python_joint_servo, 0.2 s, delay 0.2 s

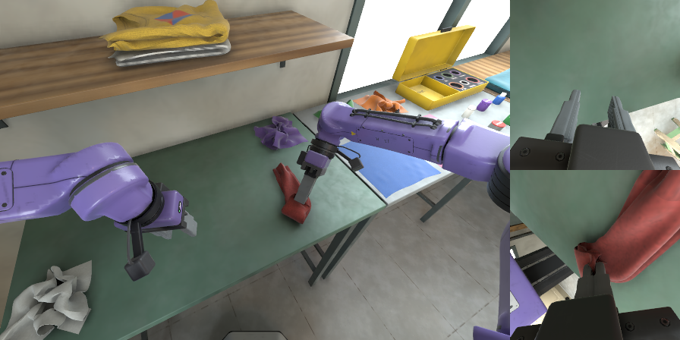R joints 110 33 56 81 4 -105 8, 465 -121 37, -56 36 -75, 63 -41 -66, 4. L joints 147 62 57 144 86 85 -127, 337 149 112, 20 -14 -97, 4 -99 15, 41. Torso joints 603. Base. Head 0 48. Camera 129 0 518, 67 0 -74, 0 -100 0
right.servo_j([1.918, 0.567, 0.980, 1.414, 0.066, -1.833, 0.141])
right.gripper.move(0.004)
left.servo_j([2.557, 1.075, 1.002, 2.509, 1.507, 1.479, -2.214])
left.gripper.move(0.041)
torso.move(0.603)
base.move(0.000, 0.000, 0.000)
head.move(0.000, 0.837)

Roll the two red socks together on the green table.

right.servo_j([1.908, 0.565, 0.981, 1.398, 0.074, -1.841, 0.132])
right.gripper.move(0.006)
